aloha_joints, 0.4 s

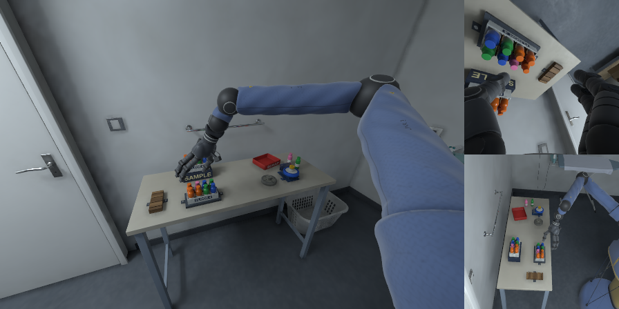R joints 117 42 -105 113 -56 14 46, 765 -66 216, 22 42 -88, -55 80 24, 119, tips 0 -71 177, 15 70 178, -15 70 178. Torso joints 612. Base. Head -19 26. Camera 143 -36 599, 85 -29 -44, -33 -94 0
[2.046, 0.737, -1.836, 1.980, -0.986, 0.240, 0.808, 0.78, 0.000, -0.071, 0.177, 0.015, 0.070, 0.178, -0.015, 0.070, 0.178, 0.612, 0.000, 0.000, 0.000, -0.334, 0.453]

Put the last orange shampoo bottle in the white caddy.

done
